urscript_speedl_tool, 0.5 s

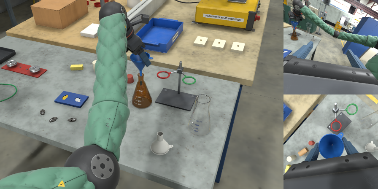R -18 514 877, 40 88 25, 53 -1 -85, 72. L -629 380 670, 93 7 -37, -36 -15 -92, 110. Camera 1585, -2 62 79, 100 3 0

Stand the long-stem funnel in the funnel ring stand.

speedl(in_tool([0.136, 0.058, -0.115, 0.09, -0.01, -0.16]), a=5) # right
rq_move(101) # right
speedl(in_tool([0.000, 0.000, -0.001, 0.00, 0.00, 0.00]), a=5) # left
rq_move(0) # left
